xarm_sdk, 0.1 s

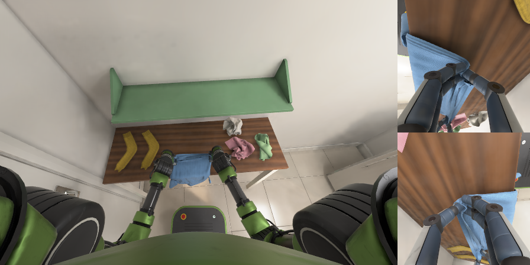R 467 -83 863, 25 16 -96, -97 11 -23, 0, tips 0 -5 146, 12 4 147, -12 3 147. L 446 160 863, 27 -12 -96, 94 27 23, 0, tips 0 5 145, 12 -4 146, -12 -6 147. Base. Camera 100 0 1751, 52 0 -85, 0 -100 0
right.set_servo_cartesian([467.0, -83.1, 863.2, -166.4, 10.5, -93.9])
right.set_gripper_position(0)
right.move_thumb(0.0, -5.0, 145.6)
right.move_index(11.5, 4.4, 146.8)
right.move_middle(-11.5, 3.3, 146.8)
left.set_servo_cartesian([446.5, 159.8, 862.9, 166.6, 10.5, 103.5])
left.set_gripper_position(0)
left.move_thumb(0.0, 5.4, 145.5)
left.move_index(11.5, -4.3, 146.2)
left.move_middle(-11.5, -5.6, 147.1)
base.move(0.0, 0.0, 0.0)

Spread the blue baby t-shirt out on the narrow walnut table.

right.set_servo_cartesian([466.9, -83.0, 863.7, -166.5, 10.4, -94.0])
right.move_thumb(0.0, 19.3, 130.8)
right.move_index(11.5, -15.6, 136.2)
right.move_middle(-11.5, -15.8, 136.2)
left.set_servo_cartesian([446.3, 159.9, 863.3, 166.6, 10.5, 103.5])
left.move_thumb(0.0, -18.4, 130.6)
left.move_index(11.5, 12.9, 136.3)
left.move_middle(-11.5, 14.8, 136.5)
